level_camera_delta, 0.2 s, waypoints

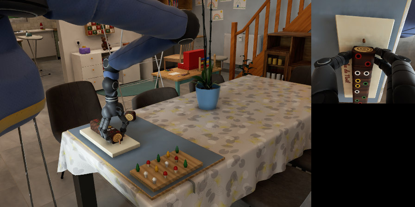R -228 601 1242, -1 100 0, -78 -1 -62, 55, tips 0 -39 177, 15 39 178, -15 38 178. Camera 670, -1 34 94, 100 4 0

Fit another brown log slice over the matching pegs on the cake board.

R500500500500500500486t500505499i500496499m500496499
